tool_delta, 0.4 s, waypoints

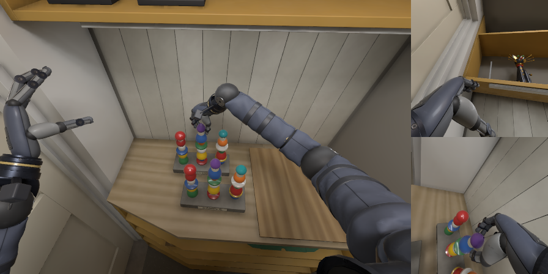R -16 520 532, 2 100 0, -69 1 72, 41, tips 15 19 125, 24 75 126, 6 74 125, -10 41 61, -22 40 56. L -293 233 327, 49 3 87, 48 82 -30, 96, tips 15 12 123, 21 -106 124, 4 -106 125, -13 -107 122, -28 -104 102. Camera 787, 0 73 68, 100 0 0

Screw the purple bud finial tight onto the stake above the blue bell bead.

R500501499499500411499t500500500i500500500m500501500r500499506l501500503 L500500500500500500500
